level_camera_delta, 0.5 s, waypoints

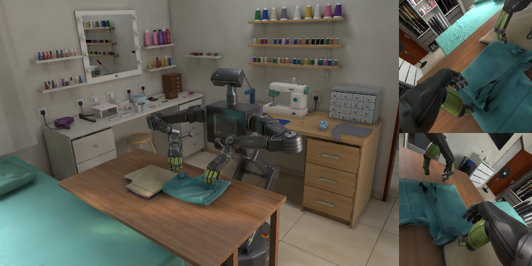R -151 770 1573, 4 99 -16, 8 -16 -98, 47, tips 15 16 124, 21 78 125, 4 77 125, -12 78 122, -28 80 109. L 30 780 1449, -10 99 7, 80 4 59, 47, tips 15 -16 124, 21 -78 125, 4 -78 125, -13 -78 122, -28 -80 109. Base. Camera 1644, -2 34 94, 100 5 0

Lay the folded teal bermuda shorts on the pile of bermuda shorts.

R462515389529545484511t500494500i500505500m500506500r500506500l500505500 L437510406517483487511t500506500i500494500m500495500r500494500l500495500 B500500500
